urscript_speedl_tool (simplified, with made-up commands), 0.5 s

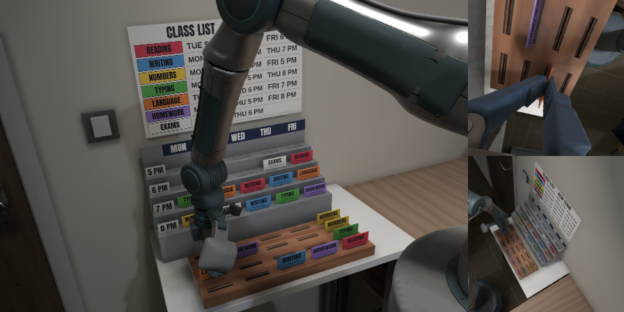R -82 567 669, 1 100 -1, 34 -1 -94, 1. Camera 591, -3 39 92, 100 7 0

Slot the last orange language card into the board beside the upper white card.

speedl(in_tool([0.002, 0.000, -0.042, 0.00, 0.00, 0.00]), a=5)
rq_move(255)
